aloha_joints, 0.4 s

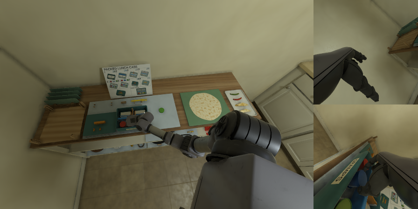R joints 3 3 81 22 -36 -63, 531 -276 85, 39 -28 -88, 72 69 10, 31, tips 14 13 124, 23 73 126, 5 45 63, -12 42 56, -28 40 51. L joints -32 7 139 153 41 -159, 386 238 296, 52 30 -80, -83 -7 -56, 96, tips 15 12 123, 26 -105 124, 5 -106 125, -16 -106 122, -40 -102 103. Torso joints 795. Base. Camera 191 -60 953, 23 -45 -86, -89 -46 0
[-0.550, 0.130, 2.419, 2.663, 0.718, -2.769, 1.00, 0.015, 0.012, 0.123, 0.026, -0.105, 0.124, 0.005, -0.106, 0.125, -0.016, -0.106, 0.122, -0.040, -0.102, 0.103, 0.050, 0.050, 1.415, 0.385, -0.632, -1.097, 0.32, 0.014, 0.013, 0.124, 0.023, 0.073, 0.126, 0.005, 0.045, 0.063, -0.012, 0.042, 0.056, -0.028, 0.040, 0.051, 0.795, 0.000, 0.000, 0.000]

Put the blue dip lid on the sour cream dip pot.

[-0.550, 0.131, 2.420, 2.663, 0.718, -2.768, 1.00, 0.015, 0.012, 0.123, 0.026, -0.105, 0.124, 0.005, -0.106, 0.125, -0.016, -0.106, 0.122, -0.040, -0.102, 0.103, 0.061, 0.049, 1.373, 0.402, -0.603, -1.119, 0.16, 0.016, 0.026, 0.123, 0.022, 0.062, 0.123, 0.005, 0.045, 0.063, -0.012, 0.042, 0.056, -0.027, 0.040, 0.051, 0.795, 0.000, 0.000, 0.000]
